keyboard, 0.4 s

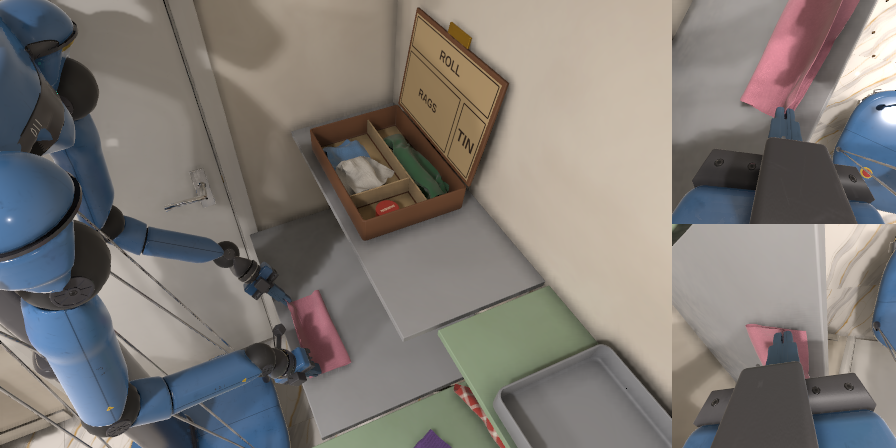R -119 1165 505, 48 84 25, -80 54 -26, 2. L -211 1163 721, 67 70 -24, -68 45 -58, 2. Base. Camera 1196, -4 75 65, 100 5 0

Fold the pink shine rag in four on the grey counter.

R> a2 s1 x2 L> a2 f1 s1 z4
